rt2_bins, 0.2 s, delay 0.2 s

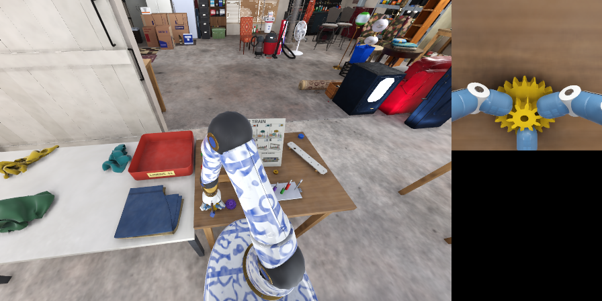R 351 171 8, 0 0 -100, 50 87 0, 24, tips 0 -22 132, 16 9 132, -17 10 132. Base. Camera 19 142 780, 68 -8 -73, -11 -99 0

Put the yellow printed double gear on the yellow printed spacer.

0 128 128 132 128 128 128 238 128 128 128 128 128 128 128 128 128 128 128 128
